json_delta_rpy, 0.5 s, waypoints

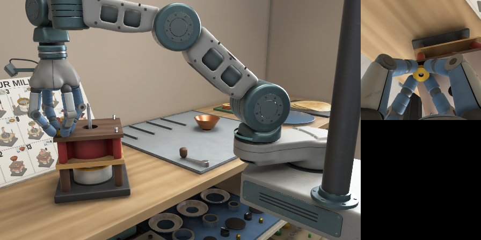R 450 493 184, 0 0 -100, 1 -100 0, 20, tips 0 -19 157, 20 0 157, 0 20 158, -19 0 158. Base. Camera -265 818 397, 68 -69 -26, -71 -70 0

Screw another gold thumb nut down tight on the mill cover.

{"arm": {"position": {"x": 0.3, "y": 0.2, "z": -0.1}, "rotation": {"roll": 0.0, "pitch": 0.0, "yaw": -31.3}, "grip": 0.22, "thumb": {"thumb_x": 0.0, "thumb_y": -7.8, "thumb_z": 0.4}, "index": {"index_x": 7.1, "index_y": 0.0, "index_z": 0.4}, "middle": {"middle_x": 0.0, "middle_y": 8.1, "middle_z": -0.5}, "ring": {"ring_x": -8.0, "ring_y": 0.0, "ring_z": 0.4}}}
